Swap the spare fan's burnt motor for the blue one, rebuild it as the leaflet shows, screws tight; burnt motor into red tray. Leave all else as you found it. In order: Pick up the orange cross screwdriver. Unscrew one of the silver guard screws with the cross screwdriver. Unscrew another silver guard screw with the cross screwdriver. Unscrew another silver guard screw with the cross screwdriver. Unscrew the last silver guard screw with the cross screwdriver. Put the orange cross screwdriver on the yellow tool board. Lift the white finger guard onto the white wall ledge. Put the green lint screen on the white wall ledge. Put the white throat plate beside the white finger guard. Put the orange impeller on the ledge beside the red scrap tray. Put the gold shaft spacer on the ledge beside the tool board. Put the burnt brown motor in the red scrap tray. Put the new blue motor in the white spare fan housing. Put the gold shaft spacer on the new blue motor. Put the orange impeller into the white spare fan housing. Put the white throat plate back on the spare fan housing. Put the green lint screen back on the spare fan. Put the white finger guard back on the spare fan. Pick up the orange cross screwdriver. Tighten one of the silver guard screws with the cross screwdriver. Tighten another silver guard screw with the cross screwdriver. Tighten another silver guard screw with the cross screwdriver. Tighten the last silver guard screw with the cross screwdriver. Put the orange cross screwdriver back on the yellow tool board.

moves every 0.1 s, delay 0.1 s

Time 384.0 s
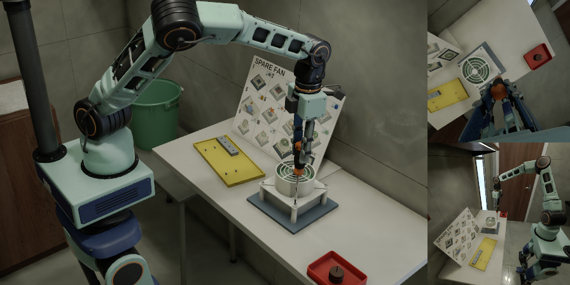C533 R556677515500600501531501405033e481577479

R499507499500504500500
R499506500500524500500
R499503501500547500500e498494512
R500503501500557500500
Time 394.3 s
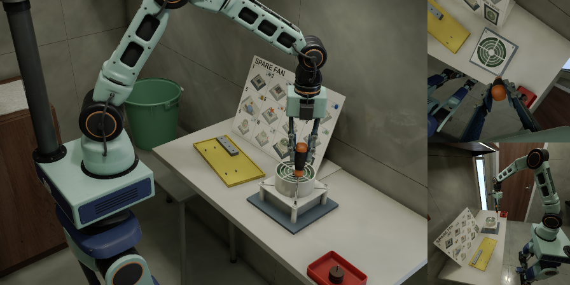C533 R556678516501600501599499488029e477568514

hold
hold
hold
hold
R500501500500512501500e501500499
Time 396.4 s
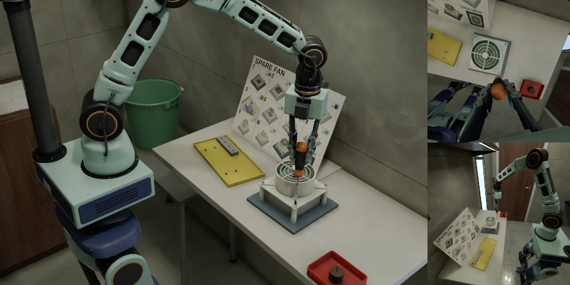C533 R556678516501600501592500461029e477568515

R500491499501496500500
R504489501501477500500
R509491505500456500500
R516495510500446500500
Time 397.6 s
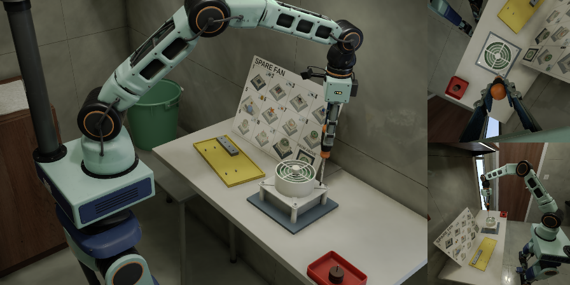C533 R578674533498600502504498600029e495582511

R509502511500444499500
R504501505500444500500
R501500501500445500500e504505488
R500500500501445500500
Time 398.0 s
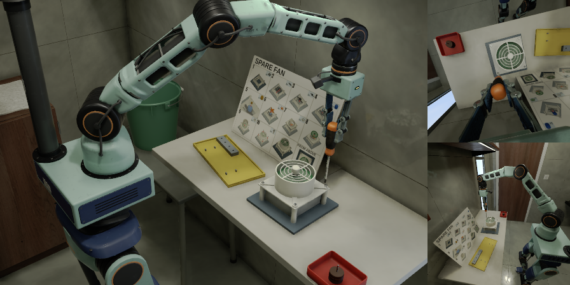C533 R581675537498600500428499569029e500588510

R499500499501446500500
R499500500500445500500
R499500500500444500500
R500501500500445500500
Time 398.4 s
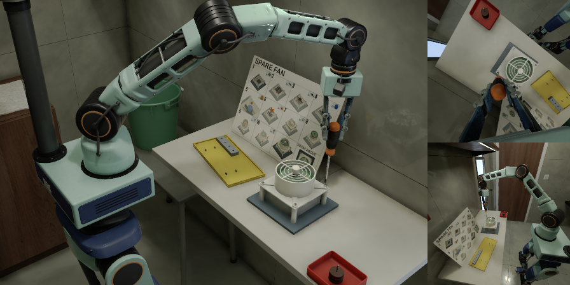C533 R581675537499600500400499493029e501589505

R500501500500445500500
R500500500500445500500
R500500500500445500500e502506486
R500500500500444500500
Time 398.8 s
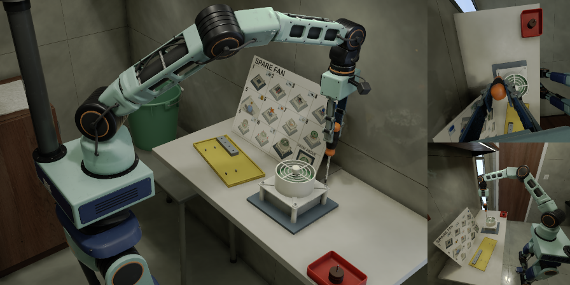C533 R581675537500600500439500421029e502591501

R500500499500445500500
R499500500500446500500
R499500500500449500500
R500501499500469500500
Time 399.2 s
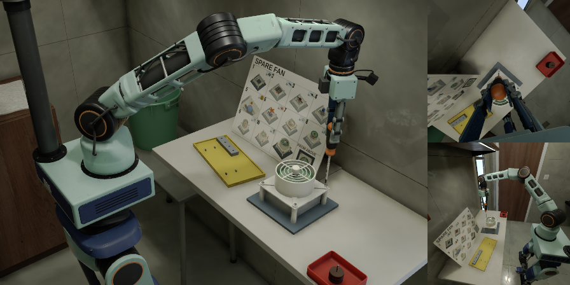C533 R580675537501600500518500402029e503593496

R501501500501489500500
hold
R500499500500500500500
hold
hold
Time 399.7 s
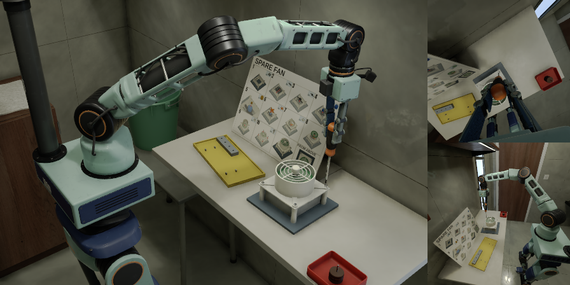C533 R581675536501600501536501407029e503595494

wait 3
R501500499
R502501499
R501502499500499500500
R500503500
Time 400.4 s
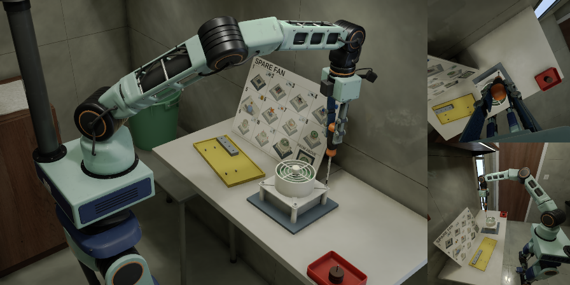C533 R581676536501600501536501407029e503595494

R500502500
R500502500
R500503500
R500503500
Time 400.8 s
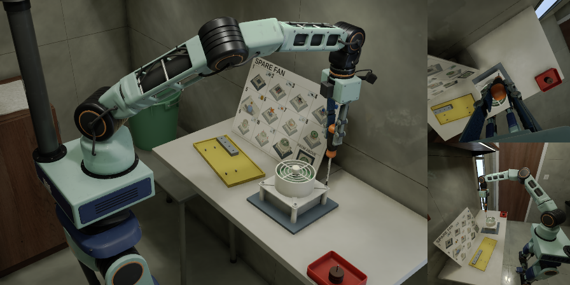C533 R581677536501600501537500407029e504595494

hold
hold
hold
R500502500500525500500e499499503
R500503500500550500500
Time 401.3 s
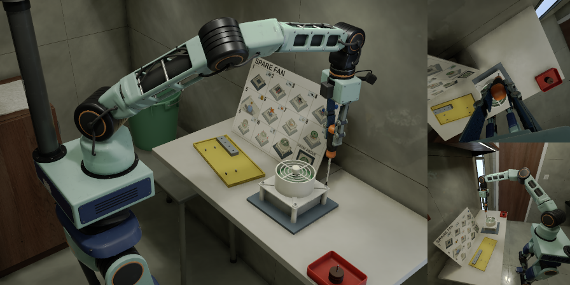C533 R581677536501600501532501405029e504595494

R500503501499558500500
R500502501499559500500
R500502501500560500500
R500502500500559500500
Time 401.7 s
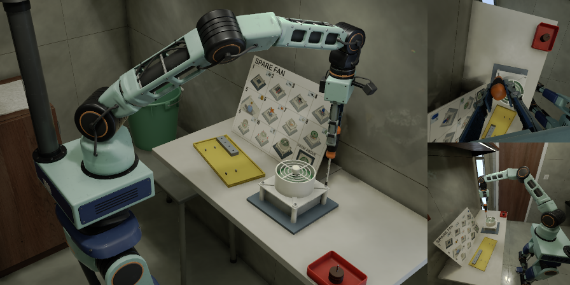C533 R581677536500600500448500415029e503593499

R501502501499559500500e500497511
R501502501499559500500
R501502500500560500500
R500502499500559500500
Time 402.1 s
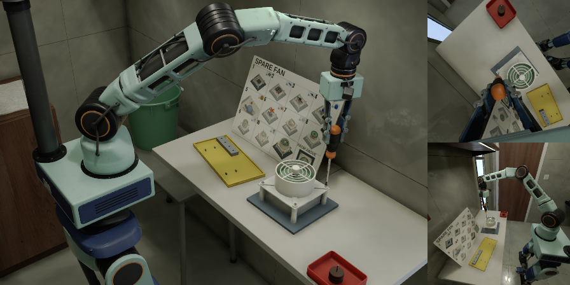C533 R581677537499600500401499488029e502591503

R500502500500559500500
R500502500500559500500
R500502501500559501500
R500501501500554501500
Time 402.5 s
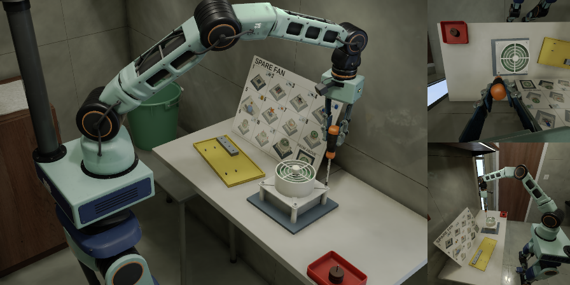C533 R582677536499600501429498570029e501589508

R500498501500531500500
R499495501500503500500
R500494500500473500500
R500497499500452500500e503504489
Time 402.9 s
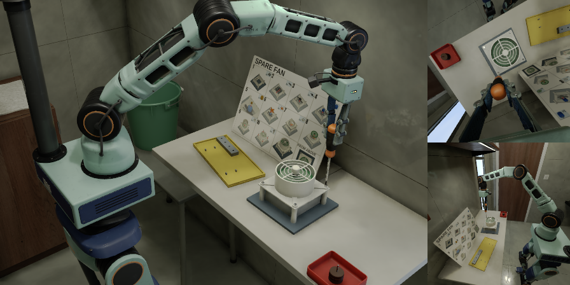C533 R581676537499600501451498587029e500588511

R500500500500445500500
R500500500500443500500
R499499501500443500500
R500500500500442500500
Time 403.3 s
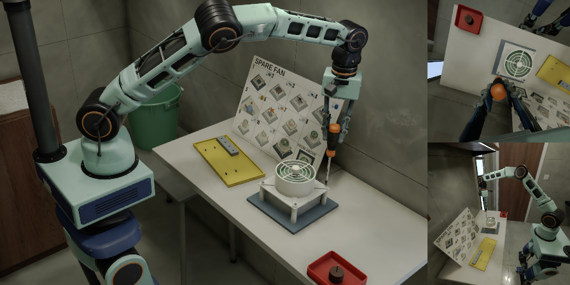C533 R581676537499600500403499522029e501589507

R500500500500442500500
R499500500500443500500e503505486
R499500500500443500500
R500500499500443500500
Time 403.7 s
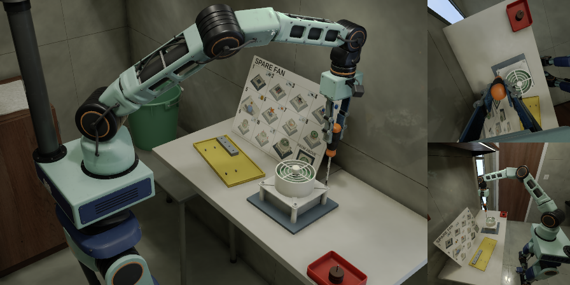C533 R581676537500600500421499439029e502591502

R500500500500443500500
R499500500500442500500
R500499499500442500500
R500499499500446500500
